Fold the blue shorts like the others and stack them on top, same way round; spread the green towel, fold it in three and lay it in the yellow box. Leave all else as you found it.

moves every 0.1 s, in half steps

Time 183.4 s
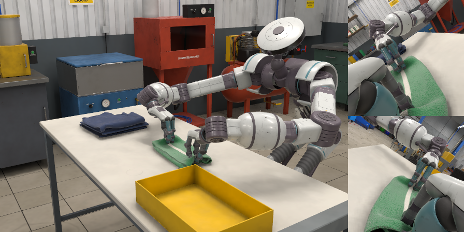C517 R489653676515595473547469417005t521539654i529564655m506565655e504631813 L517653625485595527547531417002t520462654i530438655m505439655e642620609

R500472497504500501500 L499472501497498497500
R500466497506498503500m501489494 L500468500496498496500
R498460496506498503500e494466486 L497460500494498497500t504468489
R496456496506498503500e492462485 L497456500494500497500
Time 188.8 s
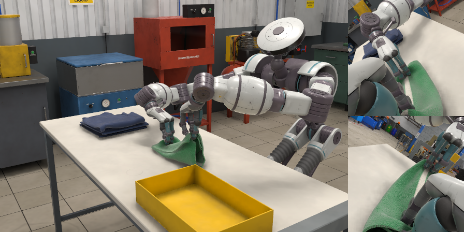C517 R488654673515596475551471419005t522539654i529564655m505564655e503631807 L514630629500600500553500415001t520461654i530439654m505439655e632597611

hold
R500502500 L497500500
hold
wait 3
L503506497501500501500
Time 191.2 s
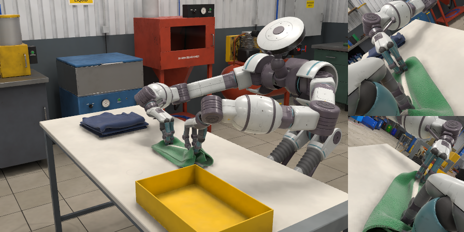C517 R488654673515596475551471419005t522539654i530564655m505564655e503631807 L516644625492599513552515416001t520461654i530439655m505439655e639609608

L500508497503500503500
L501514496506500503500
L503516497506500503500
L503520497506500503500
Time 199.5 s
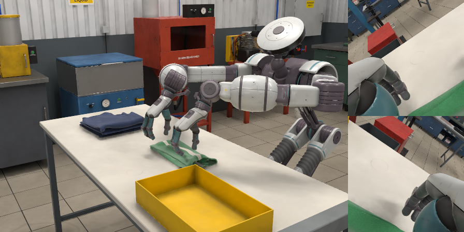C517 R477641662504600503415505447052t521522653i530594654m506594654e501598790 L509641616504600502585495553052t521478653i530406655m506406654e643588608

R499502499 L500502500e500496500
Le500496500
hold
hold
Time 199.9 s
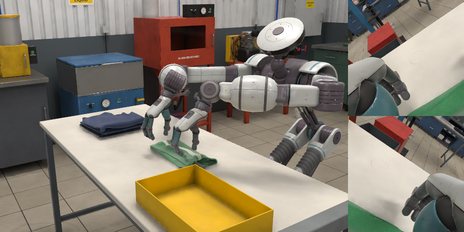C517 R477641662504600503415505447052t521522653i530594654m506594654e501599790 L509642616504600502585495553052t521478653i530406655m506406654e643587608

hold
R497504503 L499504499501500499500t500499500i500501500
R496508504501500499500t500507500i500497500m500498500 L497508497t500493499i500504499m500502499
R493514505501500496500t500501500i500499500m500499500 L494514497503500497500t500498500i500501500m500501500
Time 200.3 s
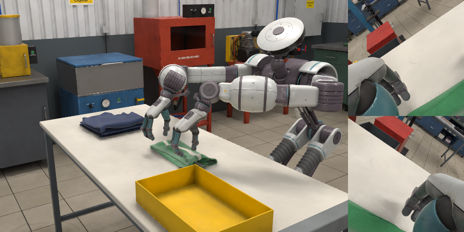C517 R476642663505600503415506447048t522525653i530593654m506593654e501599790 L508642615505600503585494553047t521475653i530408654m506407654e642588608

R490518505501500496500t500504500i500498500m500498500 L493520496503500497500t500496500i500503500m500501500
R489524506503500497500t500499500 L494526495503500497500t500502501i500499501
R490528507503500497500t500499500e500506503 L494530495503500494500
R493530505503500494500 L496530496t500502500i500499500
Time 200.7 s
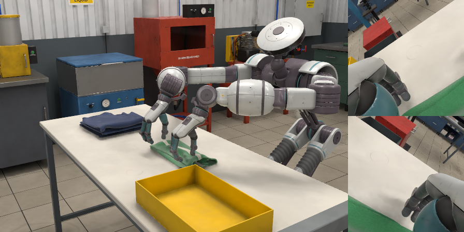C517 R474647664508600505416509447047t522524653i530592654m506592654e501601790 L507648614509599505584490553048t521476654i530408655m506407654e640590609

R494530503 L496530499503500497500
R499534501 L500532500
R500530500 L499530499e497508500
R500526500 L501526499e497504500
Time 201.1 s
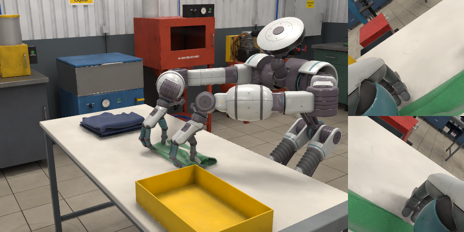C517 R474654664509599505416511447047t521524653i530592654m506592654e501604791 L507654614509599506584489553048t521476653i530408655m506407654e638592609

R500522500 L500520500
R500518500 L500518500
R500514500 L500514500
hold
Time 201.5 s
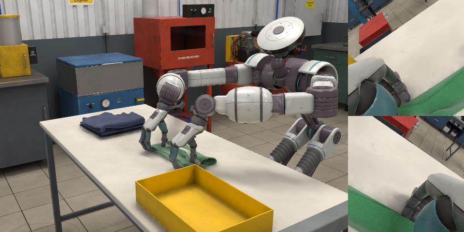C517 R474657664509599505416510447048t521524653i530592654m506592654e501606791 L507657615509599506584489553049t521477653i530408655m506407654e638593609

hold
R500504500501500499500
Lt500499500
hold
Rt500501500m500498500 Lt500498500i500502500m500501500
R503502500t500504500i500496500m500495500 L503506500t500495500i500505500m500504500
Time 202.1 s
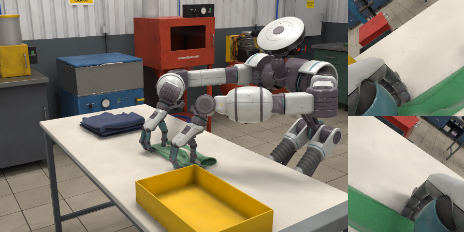C517 R474657664510599506416511447047t521524653i530592654m506592654e501606790 L507657615509599506584489553048t521476653i530408655m506407654e638593609

R504502501 L506504503499500501500
R506502503t500504500i500496500m500495500 L506504503t500495500i500505500m500504500
R504502504501500499500t500504500i500496500m500495500 L506504503501500499500t500496500i500505500m500504500
R503502503503500497500i500496500m500495500 L506506503t500496500i500505500m500504500
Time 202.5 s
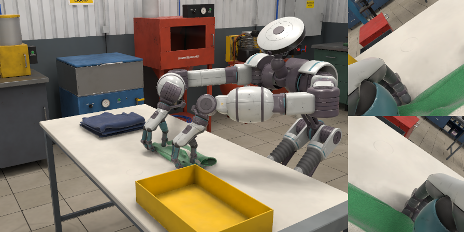C517 R475657665510599506416512447037t521529653i530587654m506585654e501606791 L508656615509599506584489553038t522472653i530414655m506413654e639593609

R503502503503500497500t500503500i500496500m500495500 L506506503501500496500t500496500i500505500m500504500
R504502501503500497500t500503500i500496500m500495500 L506506503t500496500i500505500m500504500
R506502503503500497500t500503500i500496500m500495500 L504504504501500496500t499496500i500506500m500504500
R506502503501500496500t500503500i500496500m500495500 L506504503503500497500t499496500i500506500m500504500
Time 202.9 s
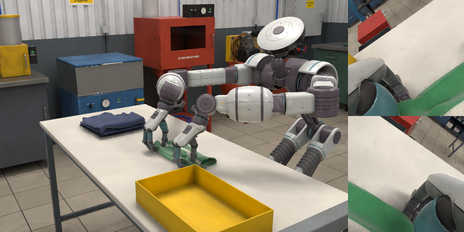C517 R476657666512599508416515447027t521533653i530582654m506579655e501606790 L509657616512599507584486553027t522467653i530420655m506418654e639593609

R506502503503500494500t500503500i500496500m500495500 L504504501504500496500t500497500i500506499m500504500
R503502503503500494500i500496501m500495500 L506506503503500494500t500496500i500506499m500504500
R504502501505500494500t500502501i500496500m500495500 L504506504503500494500t500496500i500506500m500504500
R503502503507500493500t500502501i500495500m500494500 L506504503504500493500m500505500
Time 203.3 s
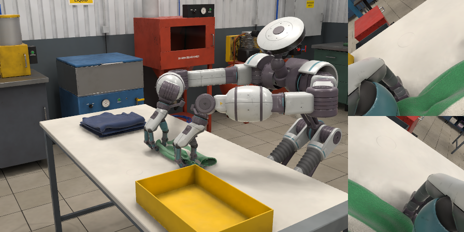C517 R477657666516598510417519448019t522537653i530578655m506574655e502606790 L510657616515598509583482552017t522462653i530426655m506422654e638593609

R504502501505500491500t500503500i500493499m500494499 L506504503505500491500t500496500i500506500m500505500
R506502503t500505500i500494500m500494499e500492497 L506504503504500493500i500508499m500505500
R504502504501500499500t500506500i500494500m500494500 L504504504503500494500t499496500i500503499m500505500
Ri500494500m500494500 L504504504t499495500m500505500
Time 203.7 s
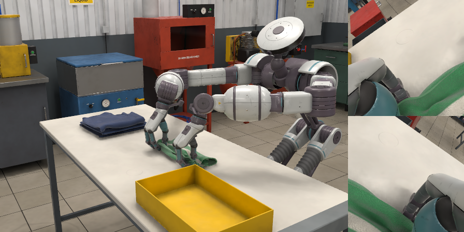C517 R478657667520597512418524448012t521539654i530573655m506569656e502605789 L511656617520597512582477552012t522461654i530428656m506427655e636593610

R503502503t500502499i500492499m500498499 Lt499499500m500506500
Rt500510497i500493497m500495497 Lm500506499
Rt502522494i499486495m500491496 Lm500507499
Rt503533489i499481492m501487495 Lm500507499
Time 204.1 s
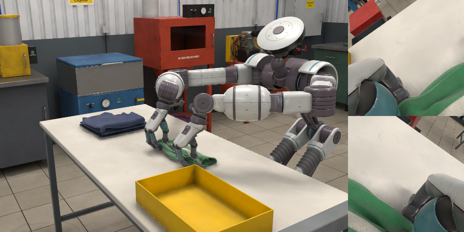C517 R479657667520597513418524448008t521540654i530569655m506568655e502605789 L511656617520597512582476552012t522461654i530427656m506431656e636593610

Rt504534487i499479491m501487494 Lt500492498i500507498m500503498
Rt504533487 Lt501479494i499514495m500506496
Lt502469489i499521492m501510494
Lt503467487i499522491m501512494
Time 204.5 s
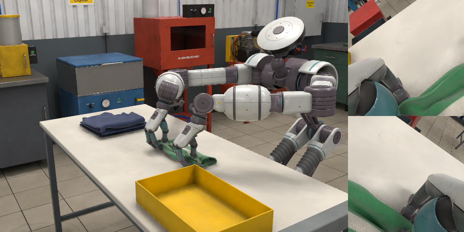C517 R479657667520597513418524448005t522542654i532568655m506567655e502605789 L511656617520597512582476552007t522459654i529431654m506432655e636593610

Rt503533487m501487494 Li500519492
L501506501
Ri497479491 Li499518492
Lt502468487
hold
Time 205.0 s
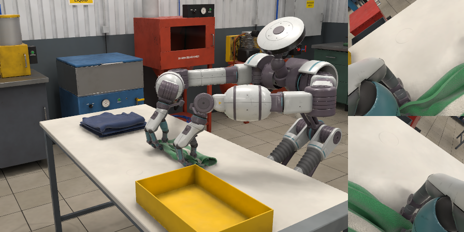C517 R479657667520597513418524448005t523542654i534568655m506566656e502605789 L512656617520597512582476552005t523458653i530432654m506433655e637593610

Li499519492
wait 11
R500498500 L500502500
R500494500499500501500 L501498501
R500490500 L501494501499500501500
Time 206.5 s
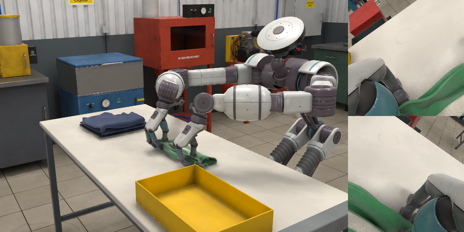C517 R479656667520597512418523448004t523542654i534567655m506566655e502605789 L512656617520597513582476552005t522458653i528432654m506433655e637593610

R500488500499500501500 L501490501
R501482501499500501500 L501484501497500503500
R503480503499500504500 L501480501e510486498
R503476503499500504500 L501474501499500504500e510482498
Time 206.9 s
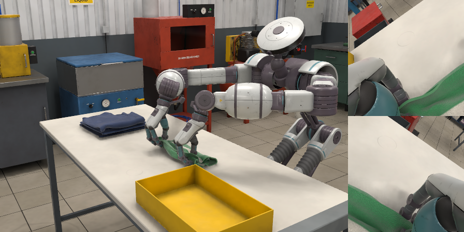C517 R479653667518598511417521448004t523542654i534567655m506566655e501603790 L512653617518598511583479552005t522458653i528432654m506433654e638591609

R503472503496500504500 L501470501497500506500
R506462503495500506500 L504464501497500506500
R509460505496500507500 L509460505496500504500
R510454507496500507500 L510454507495500506500
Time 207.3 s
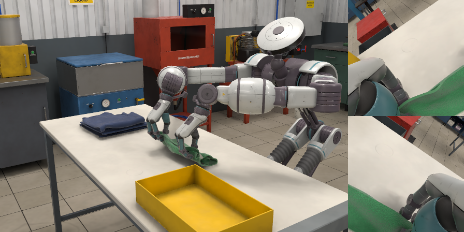C517 R480646668514599509416516448004t523542654i534567655m506566655e501601792 L513646618514599509583483552005t522458653i528432654m506433654e641588608

R512452508496500507500e499472516 L510450507496500507500
R512450508496500507500 L512448505496500507500
R510446507496500507500 L510446504496500507500
R510448507497498506500e499490507 L509448505496500507500e515478498
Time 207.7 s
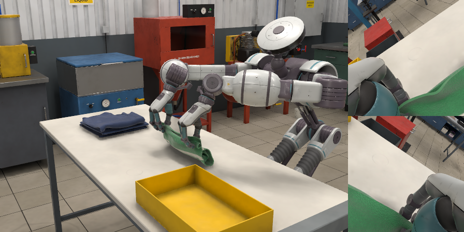C517 R482635669508600505415510447004t523542654i534567655m506566655e501596795 L515635619509599506584489553005t522458653i528431654m506433654e645584608

R510446507496498504500t502533487e499474513 L506448505496500504500e514474502
R510448507497500503500 L506446505496500504500e510478501
R507444507497500506500 L507444504497500506500e510480501
R507446504497500506500m501487493 L506446503497500506500e509476502
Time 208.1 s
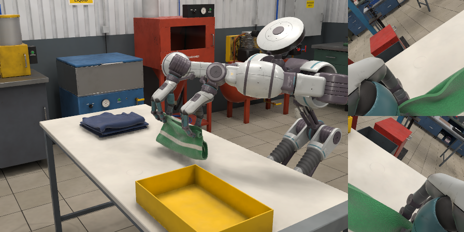C517 R484624670505600503416506447004t523543654i534567655m506566656e501590797 L516624620505600503585495553005t522457653i528431655m506433654e648579608

R506448503 L504450501497500503500
R500452500497500503500 L500452500497500503500
R496452499497500503500 L496450499
R494454497 L494454497499500501500
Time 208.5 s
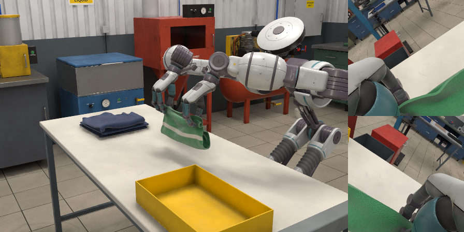C517 R484613671502600501415502447004t523543654i535567655m507566656e502585797 L516613620502600501585497553005t522457653i528431655m506433654e649576608

R494454495499500501500 L493454496499500501500
R493458493 L493458493
R491462495499500504500 L491462495497500503500e493478507
R491466495 L490466496
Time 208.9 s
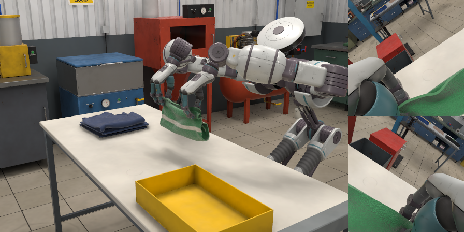C517 R483604670501600501415501447004t523543654i535567655m507566656e502582795 L514604619501600500585499553005t522457653i528431655m506433655e647572610

R493470496e504482496 L491470495
R496480496499500501500e503486497 L496482496
Re501492501
hold
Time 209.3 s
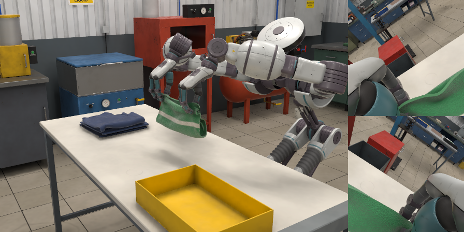C517 R482600669500600500415500447004t523543654i535567655m507566656e503579794 L513600618501600500585500553005t522457653i528431655m506433655e646570610

hold
L500500500
hold
hold
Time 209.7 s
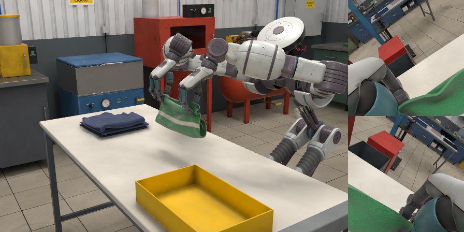C517 R482600669499600500415500447004t523543654i535567655m507566656e503579794 L513600618500600500585500553005t522457653i528431655m506433655e646570611

L500500500
hold
hold
hold
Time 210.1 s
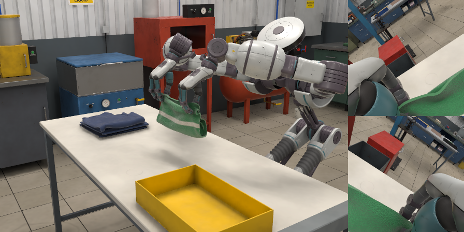C517 R482600669499600500415499447004t523543654i535567655m507566656e503579794 L513600618500600500585500553005t522457653i528431655m506433655e646570611

hold
hold
B501501500
B501504500
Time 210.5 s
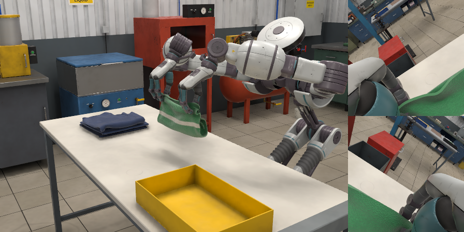C517 R481600669499600500415499447004t523543654i535567655m507566656e503579794 L513600618500600500585500553005t522457653i528431655m506433655e646570610

B502508500
B503511500
B504514500
B505517500
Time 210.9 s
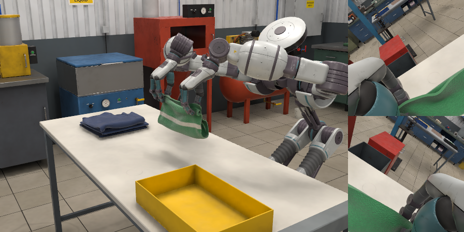C517 R483600665499600500415499447004t523543654i535567655m507566656e504579790 L514600614500600500585500553005t522457653i528431655m506433655e647570606

B506520500
B506522500
B507525500
B508527500
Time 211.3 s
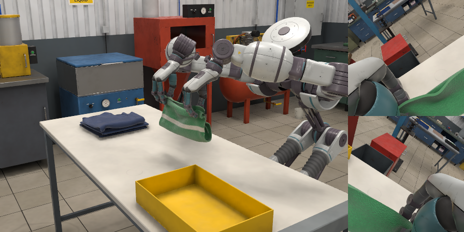C517 R486600656500600500415499447004t523543654i535567655m507566656e507579781 L517600605501600500585500553005t522457653i528431655m506433655e650570597

B508529501
B509532501
B510534500
B510535500
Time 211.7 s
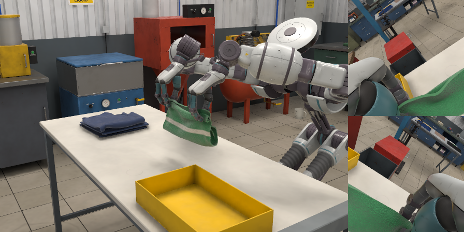C517 R490600642499600500415499447004t523543654i535567655m507566656e512579767 L522600592500600500585500553005t522457653i528431655m506433655e655570584

B510537500
B511538500
B511539500
B511540501
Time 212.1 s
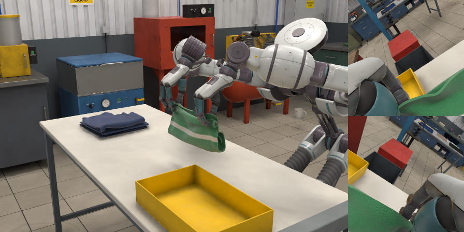C517 R495600626499600500415499447004t523543654i535567655m507566656e517579752 L527600576500600500585500553005t522457653i528431655m506433655e660570568

B512541501
B512541500
B512541500
B511540500
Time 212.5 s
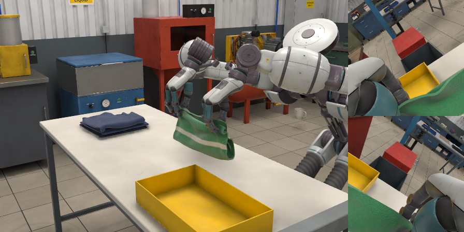C517 R501600609499600500415500447004t523543654i535567655m507566656e522579734 L533600558500600500585500553005t522457653i528431655m506433655e666570551

B511540500
B511540500
B511539500
B511537501
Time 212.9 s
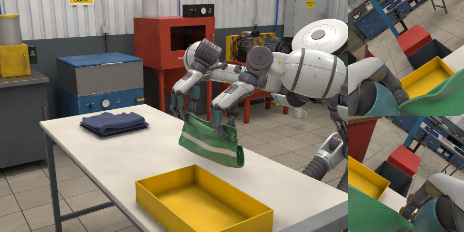C517 R507600593499600500415499447004t523543654i535567655m507566656e528579718 L538600542500600500585500553005t522457653i528431655m506433655e671570535

B510536501
B510534500
B509533500
B509531500
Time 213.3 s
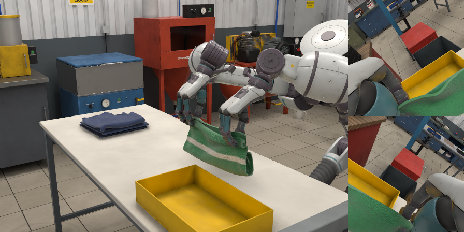C517 R511600578499600500415499447004t523543654i535567655m507566656e532579703 L543600527500600500585500553005t522457653i528431655m506433655e676570520

B508528500
B508526500
B507524501
B506521500
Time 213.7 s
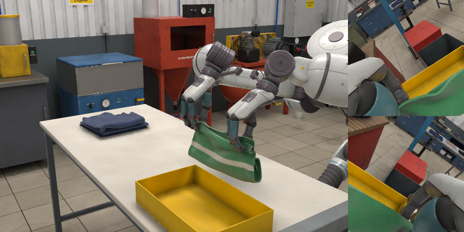C517 R515600566499600500415500447004t523543654i535567655m507566656e536579692 L547600516500600500585500553005t522457653i528431655m506433655e680570509

B505518500
B504515500
B503512500
B502509500
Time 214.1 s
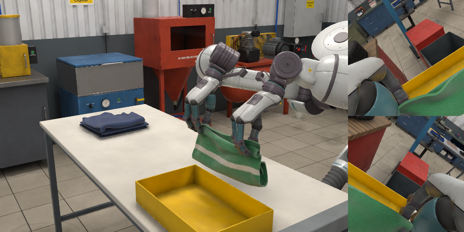C517 R517600560499600500415500447004t523543654i535567655m507566656e538579685 L549600509500600500585500553005t522457653i528431655m506433655e682570503

B502506500
hold
R499500501
hold
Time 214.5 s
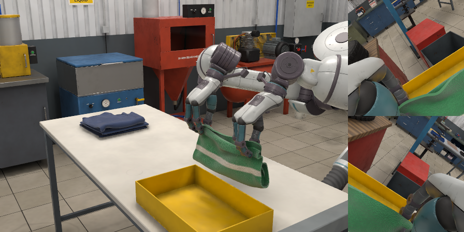C517 R518600558499600500415500447004t523543654i535567655m507566656e539579684 L550600508500600500585500553005t522457653i528431655m506433655e683570501

hold
hold
hold
hold
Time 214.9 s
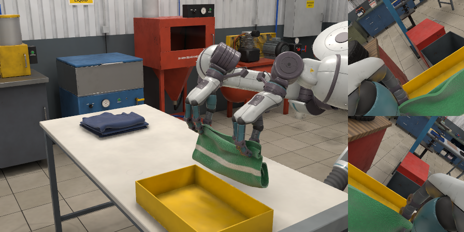C517 R518600559499600500415499447004t523543654i535567655m507566656e539579684 L550600508500600500585500553005t522457653i528431655m506433655e683570501

hold
hold
hold
hold
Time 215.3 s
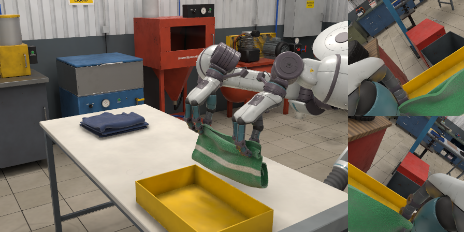C517 R518600559499600500415499447004t523543654i535567655m507566656e539579684 L550600508500600500585500553005t522457653i528431655m506433655e683570501

hold
hold
hold
hold
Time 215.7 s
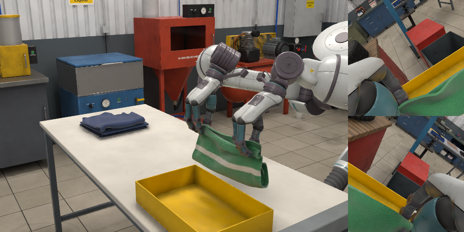C517 R518600559499600500415499447004t523543654i535567655m507566656e539579684 L550600508500600500585500553005t522457653i528431655m506433655e683570501

hold
R491502495 L491502492
R481504488 L484504485
R475508483 L477508481
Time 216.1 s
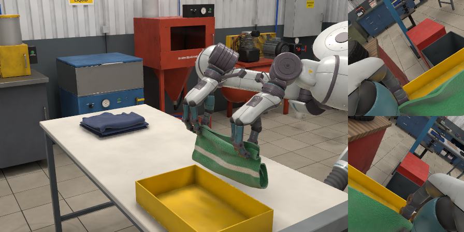C517 R515601557500600500415500447004t523543654i535567655m507566656e539579682 L548601506501600500585500553005t522457653i528431655m506433655e681570501

R474512484 L475510480
R478514485 L478512482
R481516488 L484514485
R490518493500500500500 L490518490500500503500
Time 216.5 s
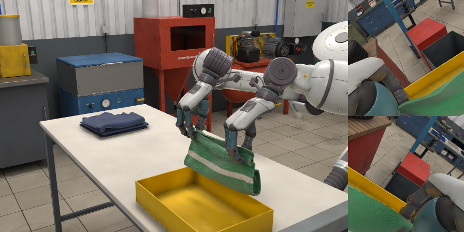C517 R511604554500600500415500447004t523543654i535567655m507566656e539581679 L543604503501600500585499553005t522457653i528431655m506433655e677572502

R494522497 L494520495
R500530500 L499528499e506504497
R501536501 L501534501e510508495
R502542504e496514510 L504540501
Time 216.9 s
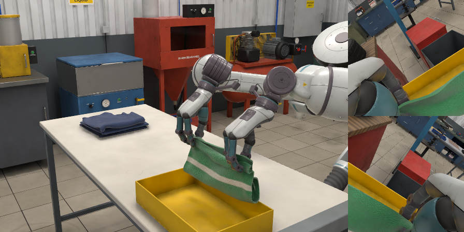C517 R511610554500600500415500447004t523543654i535567655m507566656e538584680 L543610502500600500585500553005t522457653i528431655m506433655e678574501

R504544504 L506544503
R507540504 L507542504
R512542508 L512544505
R513540509 L513540507
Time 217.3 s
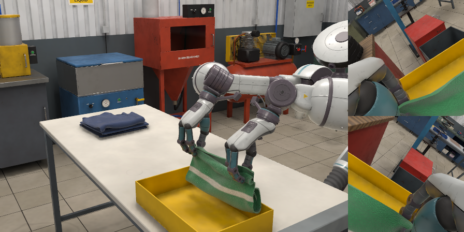C517 R513619555500600500415500447004t523543654i535567655m507566656e538588682 L545619503500600500585500553005t522457653i528431655m506433655e680578500

R513538509 L514540508
R507540504500500497500 L509540505501500499500
R497540497e499512499 L497540497501500496500
R484540491503500497500 L486542492501500496500
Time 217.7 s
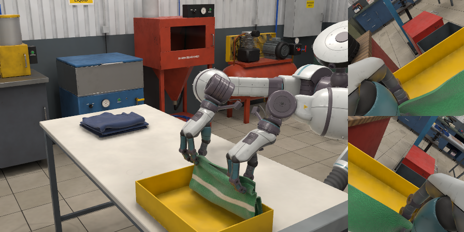C517 R513628555501600500415501447004t523543654i535567655m507566656e537592684 L545628504501600501585498553005t522457653i528431655m506433655e681582499

R478538488504500496500 L478538488501500496500
R475534485 L477534484503500497500e475506507
R477532484500500497500 L478532485503500497500
R477530484500500497500 L477530487
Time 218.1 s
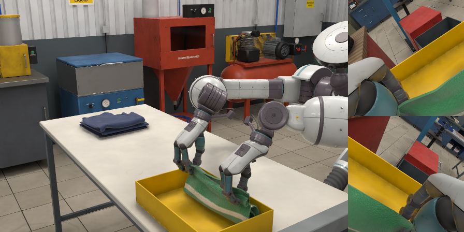C517 R508635552504600502415505447004t523543654i535567655m507566655e537595680 L541635501504600503585495553005t522457653i528431655m506433654e676584500

R475526485501500499500 L475530485501500499500
R475526485501500499500 L474528484501500499500
R475526485501500499500 L474524484501500499500
R475526485 L477524484
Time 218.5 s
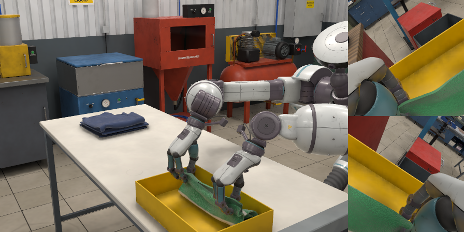C517 R503641549506600504415507447004t523543654i535567655m507566655e538598676 L535641497506600504585493553005t522457653i528431655m506433654e670588502

R478524485500500500500 L478524485
R481522488e502504486 L480522487
R481520488 L481522488
R483518489 L483520489
